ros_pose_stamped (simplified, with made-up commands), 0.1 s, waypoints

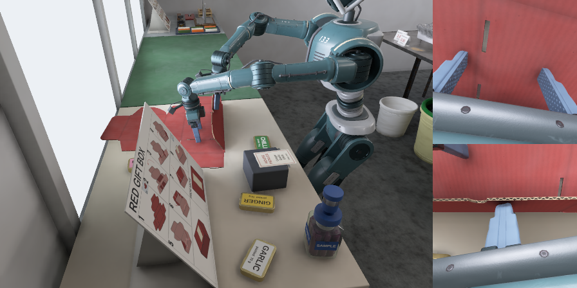R 530 42 78, 9 11 -99, 25 -97 -8, 0. L 598 166 17, -16 -1 -99, 7 -100 0, 95. Base. Camera 437 1251 678, 7 -83 -55, -100 -7 -2
right_pose: {position: {x: 0.5298, y: 0.0422, z: 0.0779}, orientation: {x: -0.990, y: -0.122, z: -0.051, w: 0.048}}
right_gripper: {position: 0.0000}
left_pose: {position: {x: 0.5976, y: 0.1662, z: 0.0166}, orientation: {x: 0.996, y: 0.036, z: -0.080, w: 0.004}}
left_gripper: {position: 0.0947}
base: {forward: 0.0000, left: 0.0000, turn_left: 0.000}

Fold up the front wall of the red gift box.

right_pose: {position: {x: 0.5568, y: 0.0305, z: 0.0563}, orientation: {x: -0.994, y: -0.078, z: -0.038, w: 0.061}}
left_pose: {position: {x: 0.5937, y: 0.1661, z: 0.0013}, orientation: {x: 0.996, y: 0.031, z: -0.087, w: 0.005}}
left_gripper: {position: 0.0950}
base: {forward: 0.0002, left: -0.0003, turn_left: 0.000}
